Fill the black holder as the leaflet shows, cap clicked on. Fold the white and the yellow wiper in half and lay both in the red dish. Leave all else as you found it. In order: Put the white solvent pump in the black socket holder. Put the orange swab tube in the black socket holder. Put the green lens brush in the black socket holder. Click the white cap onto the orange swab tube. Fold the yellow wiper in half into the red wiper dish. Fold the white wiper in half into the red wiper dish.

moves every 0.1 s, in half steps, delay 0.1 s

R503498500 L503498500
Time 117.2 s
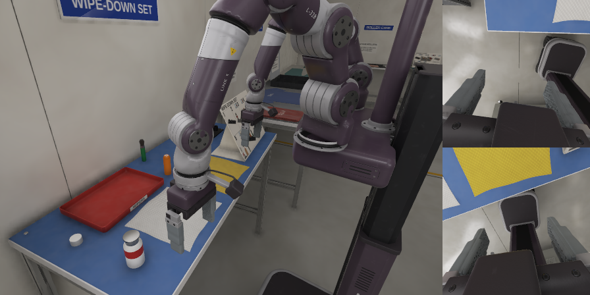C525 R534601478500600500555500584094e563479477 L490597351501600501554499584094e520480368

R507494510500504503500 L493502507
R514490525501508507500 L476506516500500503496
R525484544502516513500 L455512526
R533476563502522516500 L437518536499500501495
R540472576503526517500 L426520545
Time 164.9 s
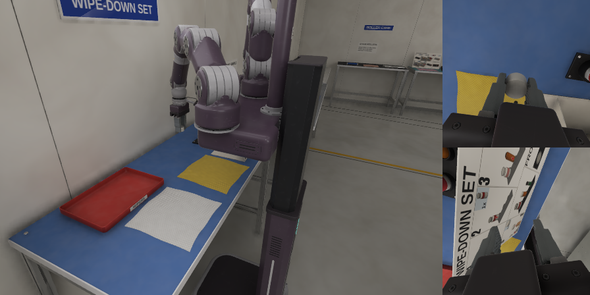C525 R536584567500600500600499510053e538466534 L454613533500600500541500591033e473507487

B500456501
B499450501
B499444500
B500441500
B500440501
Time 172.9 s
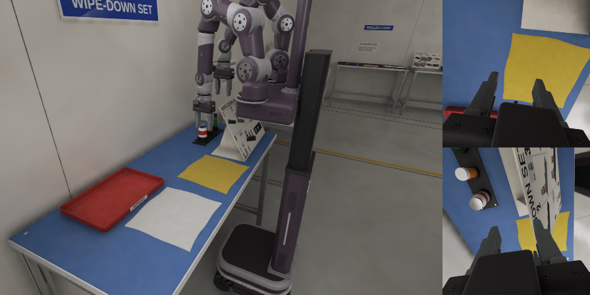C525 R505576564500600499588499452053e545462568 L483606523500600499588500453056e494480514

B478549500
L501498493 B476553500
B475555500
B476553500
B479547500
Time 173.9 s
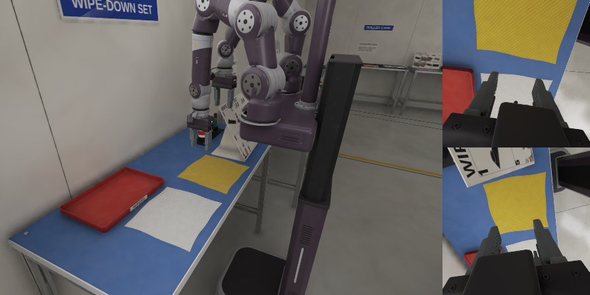C525 R505576512500600501588500452053e546462518 L483606472500600501588500453056e494480464

hold
hold
hold
hold
hold
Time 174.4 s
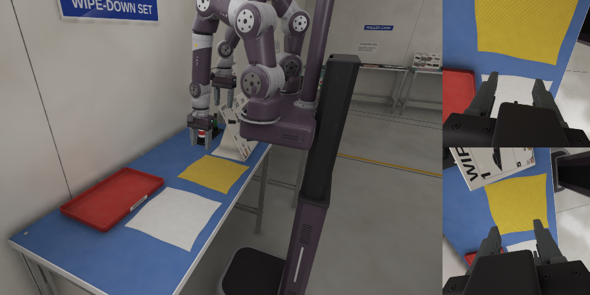C525 R505576514500600500588500452053e545462518 L483606473500600500588500453056e494480464

hold
hold
R501518501e496516499 L501506501e503508497
R501542499 L501516499
R500566497 L501524496
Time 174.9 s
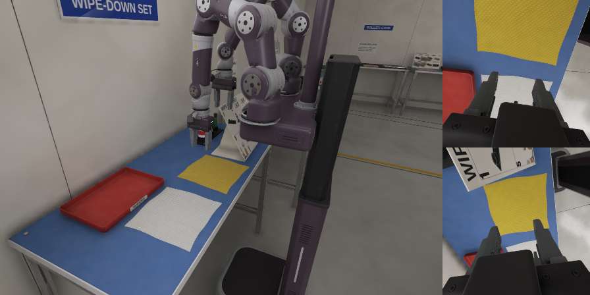C525 R505579514500600500588500452053e545463518 L483607473500600500588500453056e494481464

R500584497 L500532497
R500596497 L499542499
R500600497 L500548500
R501600499 L501548499
R503598500 L501546499
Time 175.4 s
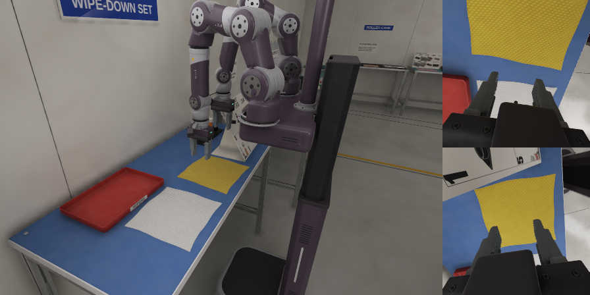C525 R505604514501600500588499453053e527477516 L483618473501600500588499453056e490490467

R503596497 L503540497
R503590497 L503532497
R501568499 L501522499
R503544500 L501514499
R504522499 L503506500
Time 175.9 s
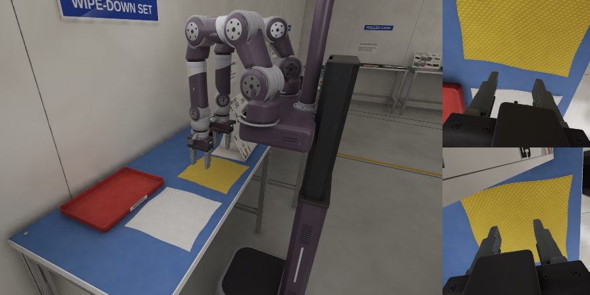C525 R505626513501600500588499452053e512498514 L483628473501600500588499453056e486500470

Re523510503 Le536508471
Le538506470
R503498500 Le538506470
Le538506470
Le538506470
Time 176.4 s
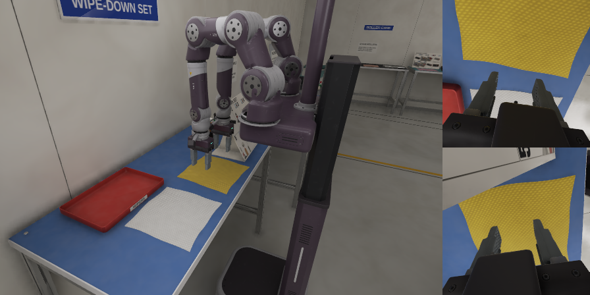C525 R505628513500600500588500452053e514501514 L483628473500600500588500453056e485501470

Le538506470
L503500500
L503500500e538506470
Le539506468
Le534504474
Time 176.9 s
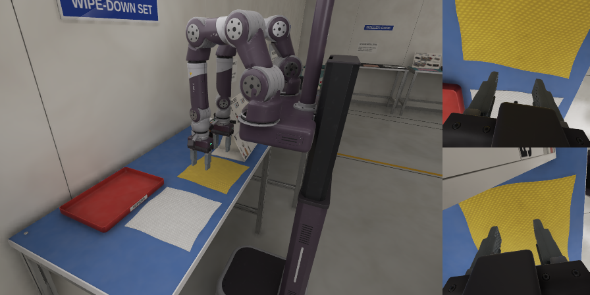C525 R505628513500600500588500452053e514501514 L483628473500600500588500453056e486501470

Le529504476
Le529504476
hold
hold
R506520506 L507520501
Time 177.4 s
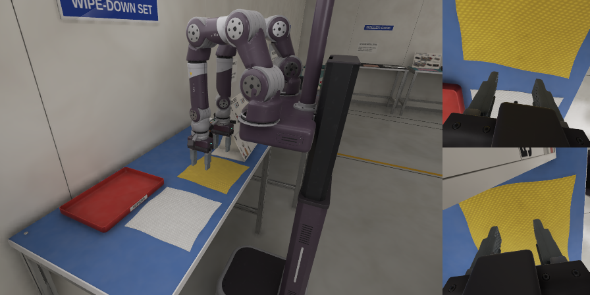C525 R505628513500600500588500452053e514501514 L483628473500600500588500453056e486501470

R511546511 L510544504
R513566515 L513564507500502500500
R513572515500502503500 L516572507
R511562511 L513562504
R509546506 L507544501
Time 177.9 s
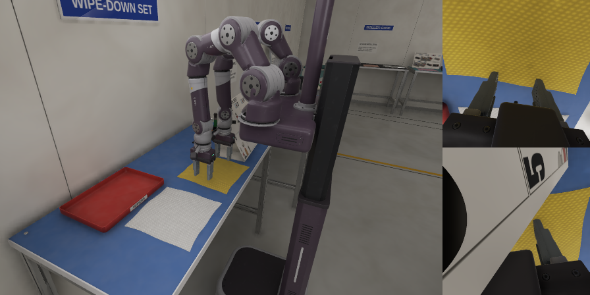C525 R507643517500600500588500452053e509514516 L485643474501600499588499452056e485514474

R506532500 L504530501
R501522499 L503522500
R501510499 L501510499
L501508499501500501497
hold
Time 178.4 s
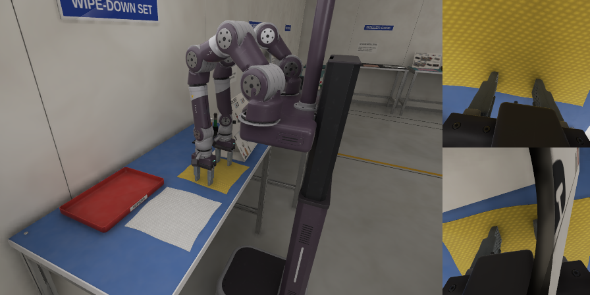C525 R508649517500600500588500452053e507522517 L486649474500600500588499452056e484522476

L501508499501500501490
hold
L499508501501500501509
hold
hold
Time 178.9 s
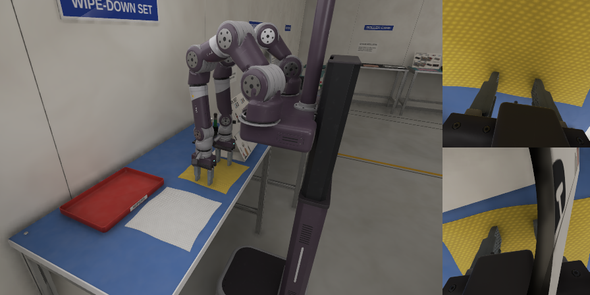C525 R508649517500600500588500452053e507522517 L486649475500600499588500452054e484522476

hold
L503506497
R501504499500500500490 L503506497501500501490
L501506499501500501490
R501504499499500501490 L501504496501500501490
R499506499499500501490 L499504499501500501490
R500504500500500500490 L500506500501500501490
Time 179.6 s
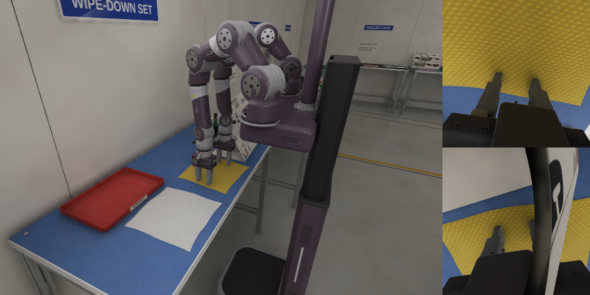C525 R508649517500600500588500452042e508522517 L486649474500600499587500452045e484522476

R499504499500500500490 L497506500501500501490
R499504499500500500490 L497506500501500501490
R499504499499500501490 L499504501501500501490
R500506500499500501490 L499504501501500501490
R500506500500500500493 L499504501501500501493
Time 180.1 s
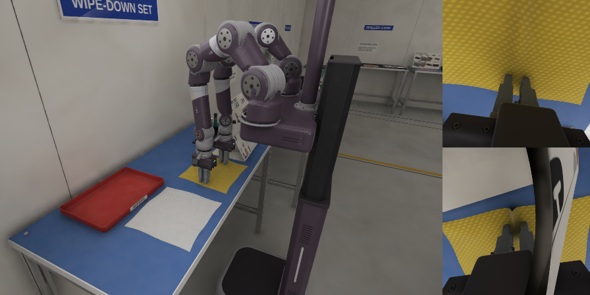C525 R508649517500600500588500452014e508522517 L486649474500600499588500452015e484522476

R500504500500500500494 L497506500501500501493
R500504500500500500495 L499506499501500499495
hold
hold
hold
